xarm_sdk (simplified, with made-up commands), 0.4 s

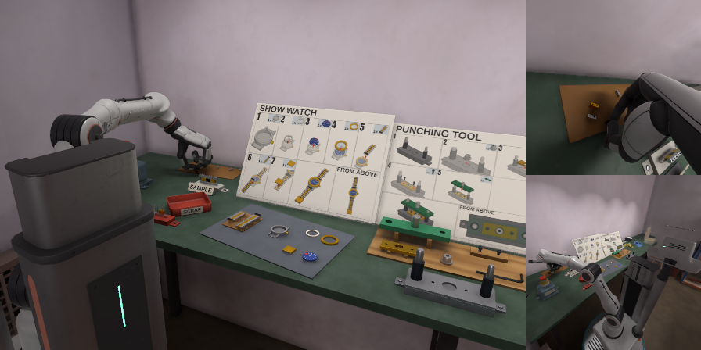R 238 -685 12, 0 0 -100, -54 -84 0, 0, tips 24 56 154, 26 78 157, 9 62 99, -14 57 89, -30 56 80. Base. Camera -793 345 539, 54 -77 -35, -82 -57 0
arm.set_servo_cartesian([237.5, -685.2, 11.9, 179.9, -0.3, -32.9])
arm.set_gripper_position(0)
arm.move_thumb(24.4, 56.0, 154.4)
arm.move_index(26.3, 77.8, 156.7)
arm.move_middle(9.2, 62.0, 99.4)
arm.move_ring(-13.8, 57.0, 88.9)
arm.move_little(-29.7, 56.2, 80.1)
base.move(0.0, 0.0, 0.0)

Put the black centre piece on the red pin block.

arm.set_servo_cartesian([233.7, -676.6, 49.4, 179.6, -0.5, -26.6])
arm.set_gripper_position(2)
arm.move_thumb(25.3, 61.0, 152.3)
arm.move_index(27.3, 72.2, 153.9)
arm.move_middle(9.2, 62.0, 92.4)
arm.move_ring(-14.2, 58.1, 82.2)
arm.move_little(-29.7, 57.7, 74.8)
